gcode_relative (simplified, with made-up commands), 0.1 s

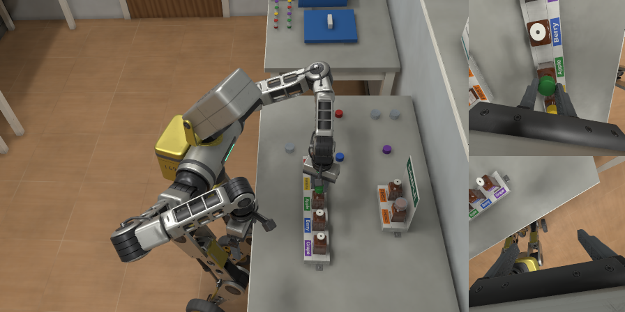R 281 -290 326, 0 0 -100, 0 -100 0, 110. L 400 78 138, 0 0 -100, -100 9 0, 31. Base. Camera 588 -893 1469, -30 58 -76, 92 37 -8

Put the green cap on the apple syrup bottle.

T2 G91 G1 X0.0 Y0.6 Z-2.2 A0.0 B0.0 C0.0 S20.9
